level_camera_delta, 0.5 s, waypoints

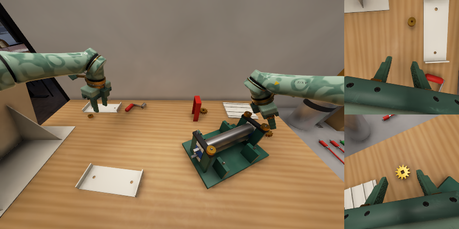R 430 362 359, 57 81 -12, -20 0 -98, 66. L -340 339 430, -27 96 1, 28 7 96, 44. Base. Head 1 42. Camera 447, 0 67 74, 100 0 0

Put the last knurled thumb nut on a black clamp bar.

R507533498500499500500 L406555541509475507500 B500500500
